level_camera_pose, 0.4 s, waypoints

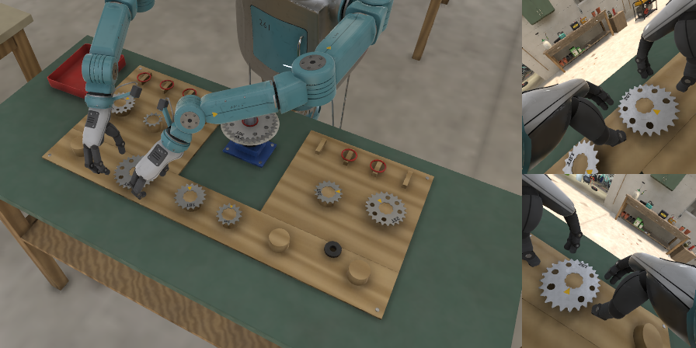R -356 908 752, 21 97 -9, -44 1 -90, 56, tips 15 12 124, 24 82 125, 6 82 125. L -249 909 685, -17 97 16, 63 -2 78, 56, tips 15 -11 124, 24 -82 125, 6 -82 125. Base. Camera 960, 1 79 62, 100 -2 0
R411727438521597491456501410056t500500500i500500500m500500500 L438727421483597516563498578056t500500500i500500500m500500500 B500500500

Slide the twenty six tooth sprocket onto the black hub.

R412734438521597491456501410056 L437734422483597516563498578057
